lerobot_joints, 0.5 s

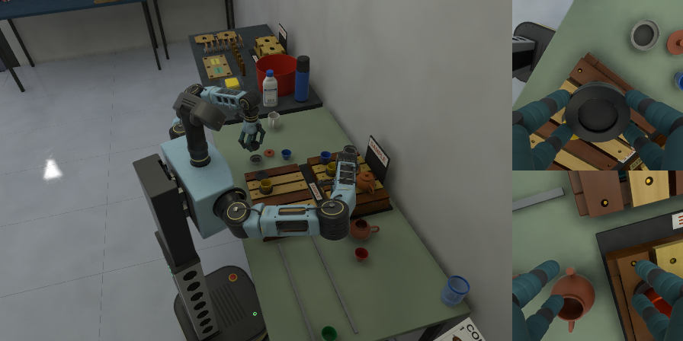R joints 105 45 -110 94 100 -80 -12, 507 -210 979, 0 1 -100, 51 86 1, 68, tips 19 -42 131, 19 42 131, -19 42 131, -19 -42 131. L joints 89 61 -71 130 -78 105 90, 355 196 1068, 0 0 -100, 94 34 0, 48, tips 19 32 131, 19 -32 131, -19 -32 131, -19 33 131. Torso joints 713. Base. Camera -203 -870 2072, 34 63 -70, 86 -51 -4
{"right_j1.pos": 105.0, "right_j2.pos": 45.1, "right_j3.pos": -109.5, "right_j4.pos": 94.4, "right_j5.pos": 100.1, "right_j6.pos": -80.1, "right_j7.pos": -12.4, "right_grip.pos": 61, "right_thumb_x.pos": 18.9, "right_thumb_y.pos": -42.1, "right_thumb_z.pos": 131.0, "right_index_x.pos": 18.6, "right_index_y.pos": 41.7, "right_index_z.pos": 130.8, "right_middle_x.pos": -18.6, "right_middle_y.pos": 41.6, "right_middle_z.pos": 131.1, "right_ring_x.pos": -18.6, "right_ring_y.pos": -41.9, "right_ring_z.pos": 130.9, "left_j1.pos": 89.5, "left_j2.pos": 60.7, "left_j3.pos": -71.0, "left_j4.pos": 129.7, "left_j5.pos": -78.1, "left_j6.pos": 104.6, "left_j7.pos": 90.1, "left_grip.pos": 43, "left_thumb_x.pos": 18.8, "left_thumb_y.pos": 31.9, "left_thumb_z.pos": 130.9, "left_index_x.pos": 18.6, "left_index_y.pos": -32.3, "left_index_z.pos": 131.0, "left_middle_x.pos": -18.6, "left_middle_y.pos": -31.6, "left_middle_z.pos": 130.6, "left_ring_x.pos": -18.6, "left_ring_y.pos": 32.7, "left_ring_z.pos": 131.1, "t1.pos": 712.6, "forward.pos": 0.0, "left.pos": 0.0, "turn_left.pos": 0.0}

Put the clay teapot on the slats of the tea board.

{"right_j1.pos": 99.7, "right_j2.pos": 45.9, "right_j3.pos": -111.4, "right_j4.pos": 76.8, "right_j5.pos": 99.8, "right_j6.pos": -77.3, "right_j7.pos": -26.0, "right_grip.pos": 61, "right_thumb_x.pos": 18.9, "right_thumb_y.pos": -42.6, "right_thumb_z.pos": 130.9, "right_index_x.pos": 18.6, "right_index_y.pos": 42.2, "right_index_z.pos": 130.7, "right_middle_x.pos": -18.6, "right_middle_y.pos": 41.5, "right_middle_z.pos": 131.2, "right_ring_x.pos": -18.6, "right_ring_y.pos": -42.3, "right_ring_z.pos": 130.6, "left_j1.pos": 95.0, "left_j2.pos": 32.1, "left_j3.pos": -79.0, "left_j4.pos": 113.2, "left_j5.pos": -80.8, "left_j6.pos": 100.6, "left_j7.pos": 102.1, "left_grip.pos": 39, "left_thumb_x.pos": 18.7, "left_thumb_y.pos": 30.5, "left_thumb_z.pos": 130.0, "left_index_x.pos": 18.6, "left_index_y.pos": -28.9, "left_index_z.pos": 130.2, "left_middle_x.pos": -18.6, "left_middle_y.pos": -29.4, "left_middle_z.pos": 130.0, "left_ring_x.pos": -18.6, "left_ring_y.pos": 28.7, "left_ring_z.pos": 130.1, "t1.pos": 713.3, "forward.pos": -0.1, "left.pos": -0.1, "turn_left.pos": 0.0}
